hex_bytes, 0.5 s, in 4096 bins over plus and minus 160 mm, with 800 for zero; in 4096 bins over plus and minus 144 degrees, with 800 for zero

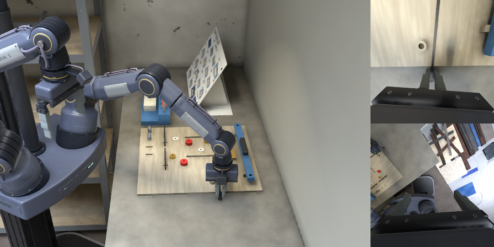R -293 618 917, 0 100 0, -45 0 -89, 110. L 131 1120 1197, 0 100 0, 100 0 -5, 11. Base. Camera 1138, 0 56 83, 100 0 0

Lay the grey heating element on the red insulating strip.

800800800800800800000808801809800800800FFF800800800
